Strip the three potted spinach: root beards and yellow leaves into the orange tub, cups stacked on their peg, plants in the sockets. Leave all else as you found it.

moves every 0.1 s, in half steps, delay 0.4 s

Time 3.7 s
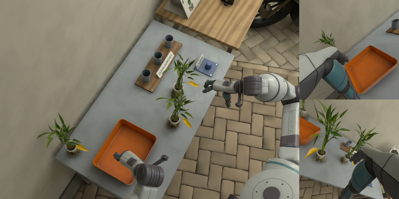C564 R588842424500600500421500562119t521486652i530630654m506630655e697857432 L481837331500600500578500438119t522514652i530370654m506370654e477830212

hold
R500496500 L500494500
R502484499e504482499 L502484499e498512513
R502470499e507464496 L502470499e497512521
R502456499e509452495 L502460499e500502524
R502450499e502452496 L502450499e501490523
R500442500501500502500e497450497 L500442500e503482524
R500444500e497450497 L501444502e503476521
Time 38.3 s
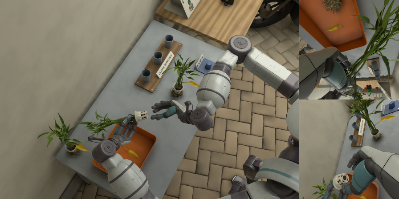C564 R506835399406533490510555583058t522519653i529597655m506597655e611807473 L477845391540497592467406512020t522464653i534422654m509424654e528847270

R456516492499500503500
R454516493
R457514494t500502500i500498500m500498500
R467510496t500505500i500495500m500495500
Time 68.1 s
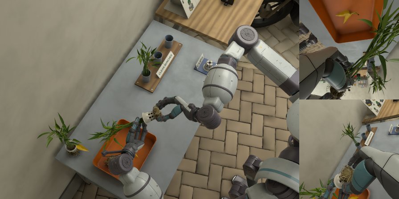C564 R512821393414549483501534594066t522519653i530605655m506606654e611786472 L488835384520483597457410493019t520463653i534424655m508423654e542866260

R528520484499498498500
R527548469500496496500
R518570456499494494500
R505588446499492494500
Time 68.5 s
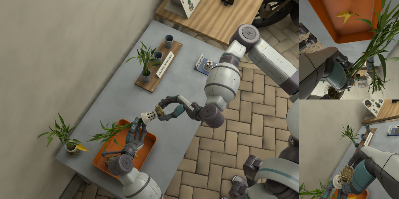C564 R515820394414549483501534594066t522519653i530605655m506606654e613785473 L487836384519483597457410492019t521463653i534424655m508423654e542867260

R492592442499492494500
R478594442499492494500e458544460
R465590441498492492500
R452584443498492492500
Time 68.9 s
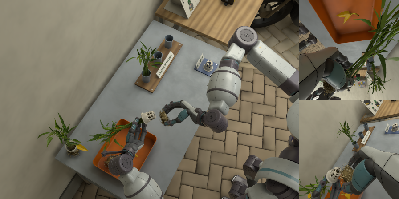C564 R520831387416551481500535594066t522519653i530605655m506606654e609792470 L487835384519483597457410492019t521463653i534424655m508423654e542867260

R440576445498492492500
R430570447500490491500
R422564449500492491500
R414556451501492493500
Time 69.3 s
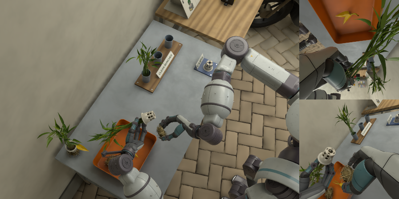C564 R515850375420555476496535593066t522519653i530605655m506606654e600802461 L487836384519483597457410492019t521463653i534424655m508423654e541867260

R410556452499494494500e470572434
R413556453499494494500e478606433
R420562454499496494500e479592428
R434560456e478558431
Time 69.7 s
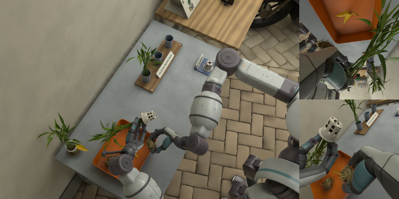C564 R502863365425559472493536593066t522519653i530605655m506606654e594808452 L487836384519483597457410492019t521463653i534424655m508423654e541867260

R450552460500498500500t501521496i499486499m501494499
R469542468t500507499i500495500m500498500
R482528482500500500500t500499500i500501500m499500500
R494512492m500501500
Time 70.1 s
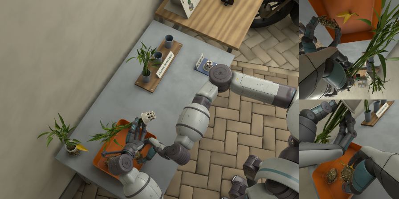C564 R485876355430564468491536593066t522519653i530605655m506606654e588824437 L487836384519483597457410492019t521463653i534424655m508423654e542867260

Ri500501500
Rt500501500m500501500
Rt500499500i500502500m500503500
Rt501493500i500506500m500507500
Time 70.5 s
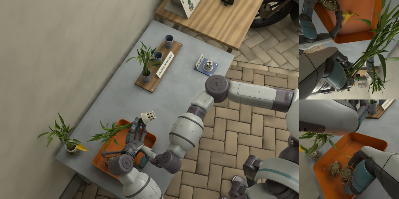C564 R478885348430564468491536593069t521517653i530606655m505607654e585829427 L487836384519483597457410492019t521463653i534424655m508423654e542867260

Rt501485500i500510500m500511500 Lt506469489i497519493
Rt500488500i500507500m500507500
Ri500502500m500502500
Rt500499500i500498500m500498500
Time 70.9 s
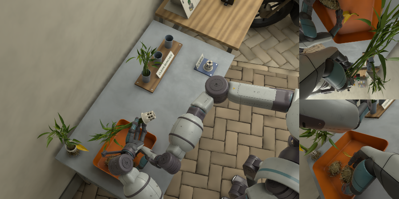C564 R477885348430564468491536593073t521515653i530608654m505610654e585829427 L487836384519483597457410492019t521463653i534424655m508423654e542867260

Ri500497500m500497500
Ri500497500m500497500
R504490503m500497500
R508474507m500497500
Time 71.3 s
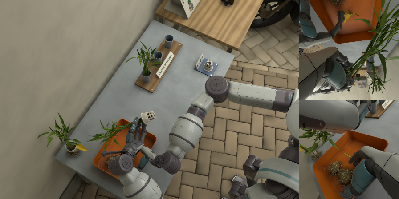C564 R477885348430564468491536593095t522503653i530617655m505619655e585829427 L487836384519483597457410492019t522463653i534424655m508423654e542867260

R522458518
R541448529498502501500i500499500m500499500
R558444545496504502500t500503500i500496500m500497500
R566442554495504504500t500507500i500492500m500493500
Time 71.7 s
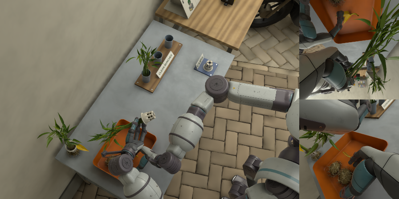C564 R478884348430564468491536593091t522503653i530613655m505615655e585829427 L487836384519483597457410492019t522463653i534424655m508423654e542867260

R570442562495504504500t500510500i500490500m500490500
R569442564495504504500t500511500i500489500m500489500
R565442566496506506500t500510500i500495500m500495500
R561438566496506506500t500503500i500495500m500495500
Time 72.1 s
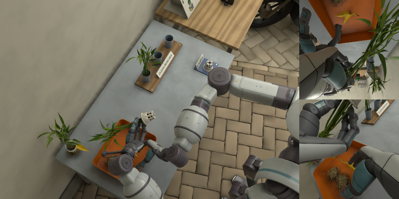C564 R487873355429563468492538592087t522504653i530611655m505612655e588824437 L487836384519483597457410492019t522463653i534424655m508423654e542867260

R555434567497506508500t500502500m500496500
R548430568499506507500t500499500i500499500m500499500
R541424567500506509500t500508499i500495499m500498499
R533420564499508512500t499501500i500499500m500499500
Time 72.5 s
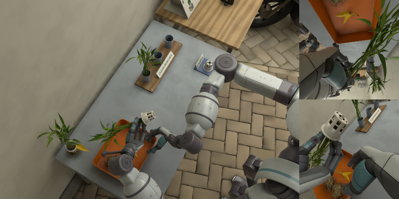C564 R500861368425558469494540591064t522517653i530600655m506601655e596820453 L487836384519483597457410492019t522463653i534424655m508423654e542867260

R527416560499508512500t500504500i500497500m500498500
R520414555502506513500t500498500i500502500m500500501
R516418546502506513500t500499500
R514428538503506510500i500502500
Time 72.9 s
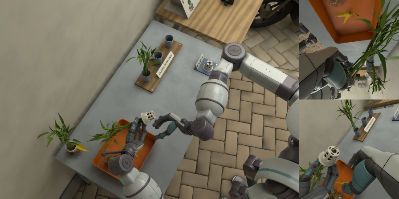C564 R510846382420553472495541591057t522520653i530595654m506598654e606814467 L487836384519483597457410492019t522463653i534424655m508423654e542867260

R510446526501504506500
R506462517500502504500m500500499
R502480508
R500492504501500502500
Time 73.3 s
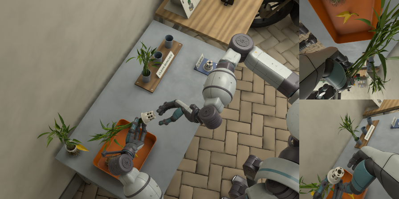C564 R514828392415546476496540592058t521519653i530597654m506598655e613807475 L487836384519483597457410492019t522463653i534424655m508423654e542867260

R500500500
hold
hold
R500500500
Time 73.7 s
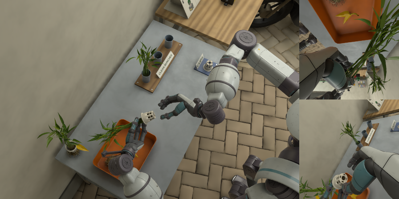C564 R515821396413544477496540592058t521519653i530597654m506597654e616803478 L487836384519483597457410492019t522463653i534424655m508423654e542867260

R496502500
R485506496
R471514492
R458520487501500497500
R451524486
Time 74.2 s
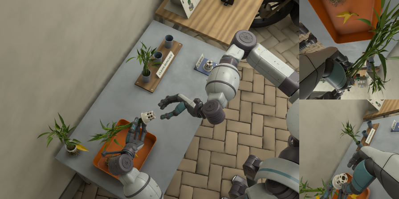C564 R515821396413544477496539592058t521519653i530597654m506598654e616803478 L487836384519483597457410492019t522463653i534424655m508423654e542867260

R452522488
R459520489t500503500i500498500m500498500
R470516492t500505500i500496500m500496500
R479512494t500505500i500495500m500496500
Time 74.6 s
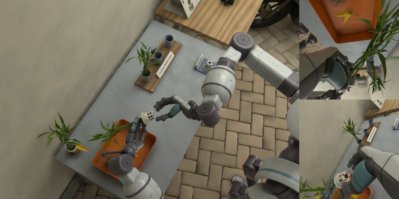C564 R509824394414545477496539592058t521519653i530597654m506598654e613804475 L487836384519483597457410492019t522463653i534424655m508423654e542867260

Rt500504500i500496500m500496500
R497500499t500504500i500496500m500496500
Rt500504500i500496500m500496500
Rt500504500i500496500m500496500
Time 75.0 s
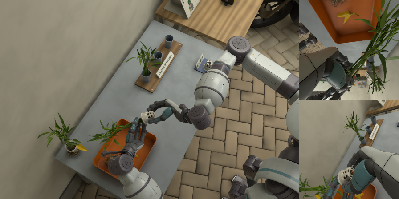C564 R501829392414545477496539592052t522522653i530594654m506595654e609806471 L487836384519483597457410492019t522463653i534424655m508423654e542867260

Rt500504500i500496500m500496500
Rt500499499i500501500m500496500
Rt500499500m500496501
Rm500496501
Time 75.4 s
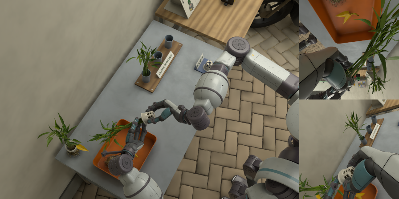C564 R500829392414545477496539592043t522526653i530590654m506590654e608806470 L487836384519483597457410492019t522463653i534424655m508423654e542867260

Rt500509499i500494499m500499499
R503498501t501520496i500487498m500496498 Lt504469489
R504498500t502525494i500484497m500494497
R505496502t501519496i499488498
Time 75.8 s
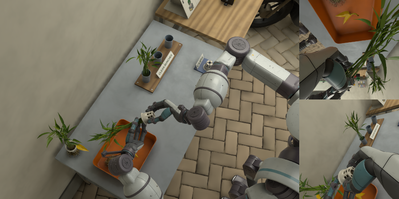C564 R500829392413545477496539592042t522526653i530590654m506586655e608806470 L487836384519483597457410492019t522463653i534424655m508423654e542867260

R508496503t502521494i499485496m501491497
R508494503t502524493i499483495m501491497
R510494502t503527492i500481495m501490497
R511494504
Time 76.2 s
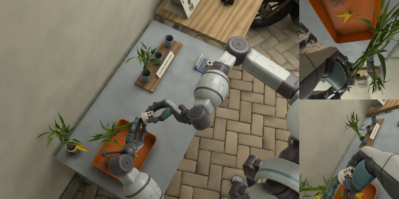C564 R500829392413545477496539592036t522530653i530588655m505585654e608806470 L487835384519483597457410492019t521463653i534424655m508423654e542867260

R511494504
R512492503
R515490504
R523488507t502523494i499484496m500492497
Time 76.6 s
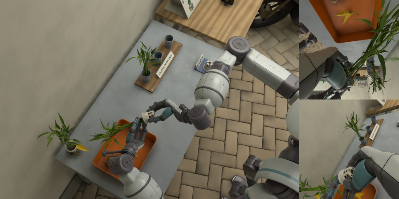C564 R501828392414545477496539592035t521531653i530587654m506584654e608806470 L488835384519483597457410492019t520463653i534424655m508423654e542867260

R531484509t502518496i499487497m500494498
R544476512
R549474514e524480522
R544478512t502520495
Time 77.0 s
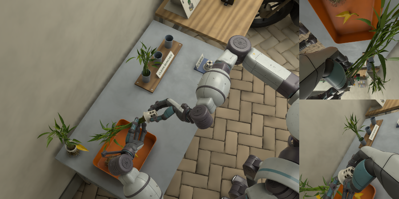C564 R503827393413545477496539592034t521531653i531587654m506584654e609805472 L487836384519483597457410492019t521463653i534424655m508423654e542867260

R530486508t503523494i499485496m500493498
R512492503t503524494i499484496
Rt502519495i499487497m500494498
hold
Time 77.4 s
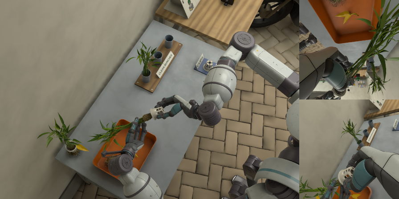C564 R512822395413545477496539592035t521530653i531587654m506584654e614803476 L487836384519483597457410492019t521463653i534424655m508423654e542867260

hold
R504500503 L504502518501500506500
R507498505 L508504539502500513500
R514498511501500497500 L514506566502500523500
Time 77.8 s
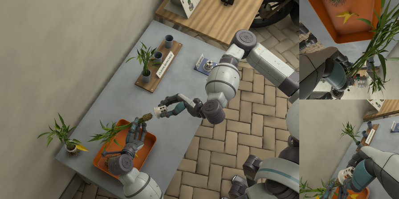C564 R515821396413545477496539592035t521530653i530587654m505584654e616802478 L487836384519483597457410492019t521463653i534424655m508423654e542867260

R521498521500498496500 L520504586501500530500
R531500532502496495500 L530498599500500538500
R541502543504494494500 L539490603501498539500
R548504552505492491500 L546482604500498540500
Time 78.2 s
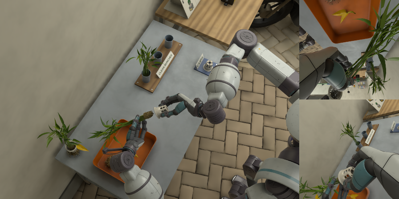C564 R516821396414545477496539592035t521530653i530587654m505584654e616802478 L488836389520483597462408491019t521463653i534424655m508423654e541868262

R553508559506490488500 L552476602500500540500
R556512566506490486500 L554470598500500542500
R561516571508488485500e597488553 L556468597500500542500
R563518576510488484500 L559464594498500541500
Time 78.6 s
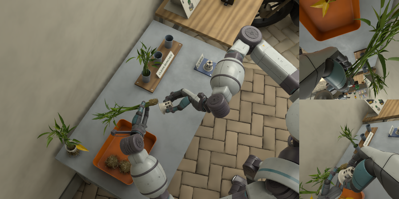C564 R523821403416549476495537593035t521530653i530587654m505584654e623801483 L494836409524487596487401490019t521463653i534424655m508423654e538869272

R568520580511486481500t503521495i499486496m501494498 L563460594498502541500
R569524582512486479500t503519496i499487497 L565462593498502541500
R568524585512486479500 L562462592497502539500
R566528586515486480500t502521495i500486497e611494528 L562464590497504539500
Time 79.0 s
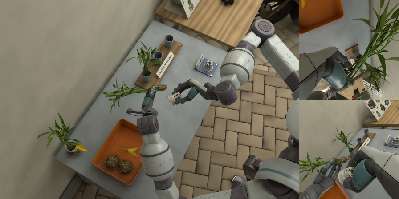C564 R535824416423558472491533594035t521530653i530587654m505584654e640800494 L505830429527495596516402491019t521463653i534424655m508423654e535867284

R566532586515486480500t502519495i500487497m500495499e611494522 L560466591497504539500
R565532584515488477500t502522494i500485496m500494498e604492518 L558470592497504539500
R565534584515488477500t502521494e596494509 L554472594497504539500
R562538583515488477500t502522494 L551480595497506539500
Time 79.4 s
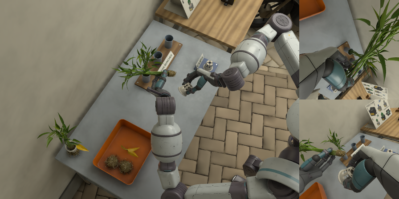C564 R550829433435570470486527595035t522530653i530587654m506584654e663799503 L518823448528505596543410492019t521463653i534424655m508423654e531863300

R561542584517488476500t502525494i499483496m501493498 L545488598497506539500e502466586
R558544583517490476500t503527492i499481495m501492497 L540498601497506539500e505468584
R555544582517492476500 L535504603497506539500e511470582
R552546579517492476500t503527492 L527514607497508539500e517474581
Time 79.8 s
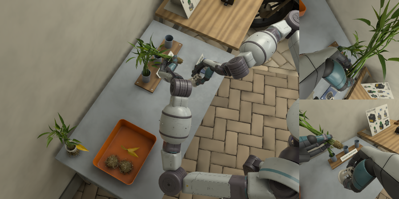C564 R564837451449582473480519596035t522530653i530587654m505584654e685798507 L530818467529515594566426492019t521463653i534424655m508423654e529856319

R548546577517492476500 L519526608497508539500e520476577
R543548575518494478500 L509538607498508537500e523482571
R538546573516494479500 L502544606499508534500e526486567
R532544567515496480500 L493552601497508530500t506469489i496520493e529490564
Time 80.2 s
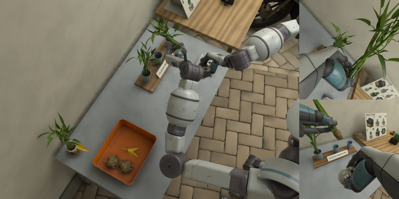C564 R576846468466592480476512596034t522531653i530587654m506584654e701799507 L538818488528526592584447489019t521463653i534424655m508423654e530849336

R529542564514498482500 L487558597497508530500e531492560
R524540559513498485500 L481562594498508528500e533494559
R523540558511498486500t502521495i499485496m500494499 L477568591499506525500e537496558
R519536553509498487500t502518496i499487497m500495499 L474572588501506524500e540498559
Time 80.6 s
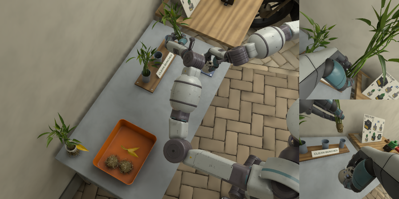C564 R586856484482598490472505596034t522531653i530587654m506584654e710800506 L540825510526535590594469484019t521463653i534424655m508423654e534844351

R515532550510498488500 L472570585500506522500e542496560
R513530545508498489500 L473568573500506518500e538490555
R509524538507500492500 L475558559501504515500e527472547
R506516526505500496500 L477542540501502511500e514462533
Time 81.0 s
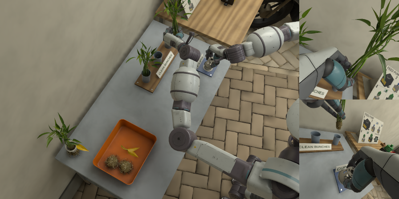C564 R592865496493600497471500596035t522531653i530587654m506584654e713802506 L536838530524542588597488479019t522463653i533424655m508423654e541842364

R505510515503500496500 L481526525499500507500e509466522
R503504507 L489514510499500503500e503482512
R501500502 L495504503e500492504
hold
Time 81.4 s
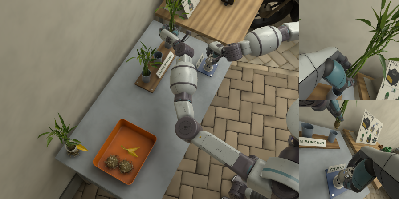C564 R595871506500600502470498595035t522530653i530587654m506584655e714803506 L532851544523545586597500474019t522463653i533424655m508423654e548839375

hold
R499512498 L505514496e496498495
R499526498 L507530492e492496493
R499538498 L504546494e495496494
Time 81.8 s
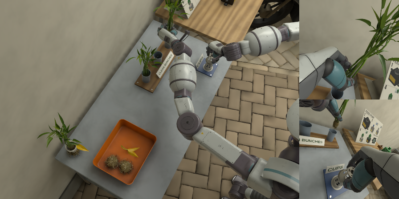C564 R595872507501600503470498595035t522530653i530587654m506584655e714803506 L530854547522546586597502474019t522463653i533424655m508423654e549834379

R499538498 L498550496e499500498
R500542500 L499552498e505510502
R500540500t501514497i500490498m500496499 L500552500t503476493i498515495m500510496e510520502
R500538500t500505499i500497499m500499500 L500546500t501492498i499505499m500503499e511522504
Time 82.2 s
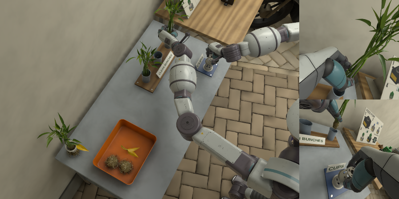C564 R595875507501600503470497595035t522530653i530587654m506584655e714804506 L531858546522546586597502474019t522463653i533424655m508423654e548834378

R500528500t500499500i500501500m500501500 L500536500t500501500i500499500m500499500e510520502
R501516497 L500518500e507510501
Li500499500m500499500e503504501
Rt501499500i499500500m500500499 Lt501500500
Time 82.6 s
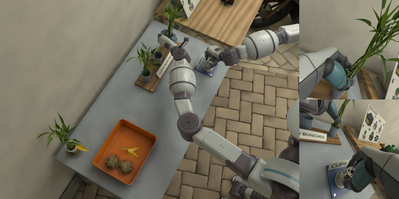C564 R595884507501600503470497595036t521530653i530588654m505585655e712807506 L531870545522546586597502474020t521464653i534424655m509423654e550837378

Rt501497500i500502500m500502500 Lt501502500i500497500m500497500
Rt500493500i500506500m501507500 Lt501505499i500492499m500493499
Rt500491500i500510500m501511500 Lt500509500i500489499m500490500
Rt500492500i500510500m501511499 Lt500510500i500489499m500490500
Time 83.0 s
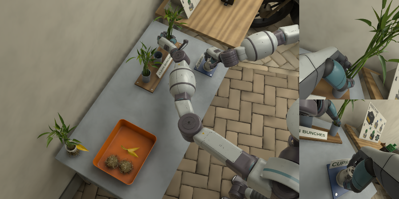C564 R595886507501600503470497595040t521528653i530590655m505587655e712808506 L531872545522546586597502474024t521466653i534421656m509421655e551838378

Ri500504500m500505500 Li500492500m500492500
Rt500498500i500499500 L501500502t500503500i500496500
Ri500497500m500499500
Rm500499500 L503500501
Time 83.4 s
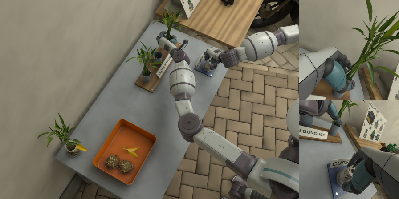C564 R595886506501600503470497595056t521521653i530598655m506596655e712808506 L531872545522546586597502474040t522473653i534412655m509413654e551838378

hold
hold
hold
R501480502 L495496485
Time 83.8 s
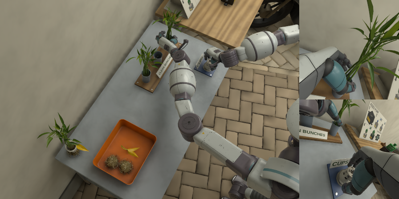C564 R595886507501600503470497595061t521518653i530599655m506599655e712808506 L531872546522546586597502474050t522477653i534407655m509407654e551838379

R501458502 L491490467
R500438500 L485486450e456496450
R498432496500500500500 L488484439e452498441
R494442492498502501500 L493482421500492496500e448508425
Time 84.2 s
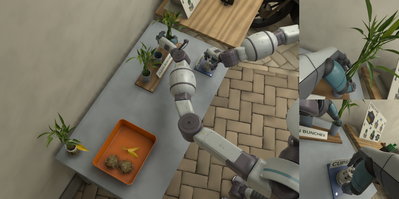C564 R595886507501600503470497595061t521518653i530598655m506599655e712808506 L531872546522546586597502474050t522477653i534407655m509406654e551838379

R489456486497504504500 L502484403498484492500t500497500i500502500m500501500e449518413
R481468478495504504500 L509486389498478487500t500499500i500501500e452520410
R476472474494506505500 L509486380497474486500t500491499i500504499m500503499e460520413
R477478471494508505500 L505486378497472484500t500499500i500501500m500501500e464518417
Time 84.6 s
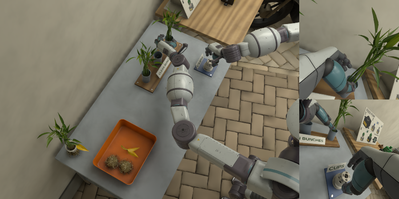C564 R595873506500600503470497595061t521518653i530598655m506599655e714805506 L529869535521546586597502475050t522477653i534407655m509406654e543838369

R477478471494508505500 L501482379496470482500e469512422
R476482469492506506500 L495484380493472481500t501490498i499505499m500505499e472508425
R474482470492508506500t500502500i500498500m500498500 L491482380494474483500t500500501i500501500m500501500e474502424
R474484470492508506500t500505500i500495500m500495500 L482482380494476483500t500499500i500501500m500501500e475498421
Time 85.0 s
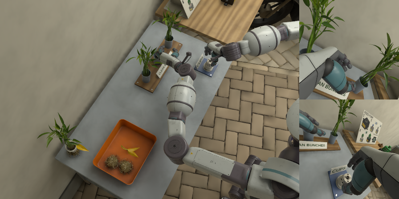C564 R591867502497600499474500597061t521518653i530598655m506599655e711803506 L530865512510545589599494492043t522473653i534409654m509408654e534842351

R474484468492508506500t500508500i500492500m500491500 L477484380494478483500t499505501e476496418
R474484470492508506500t500510500i500490500m500490500 L469482382494480483500e477490416
R476486469492508506500t500502500i500498500m500499500 L467484382494482483500e478488413
R476486469492508506500t501510498i500493499m500497499 L462480385495484485500e481484409
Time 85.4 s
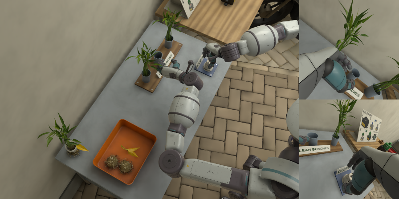C564 R586863495492600494480504598059t521518653i530597655m506597655e706802507 L528862487498548588598482512038t522470653i533412654m509411654e528844335

R476488469492508506500t499500500i500497500m500497500 L458482385495486485500e484482403
R475486472493508508500t500503500i500496500m500495500 L452480388495488485500e487478400
R477488471493508508500t499501501 L448482388495492485500e491476395
R477488471492508506500t501510498i500493498m500497499 L444484389494494487500e494474392
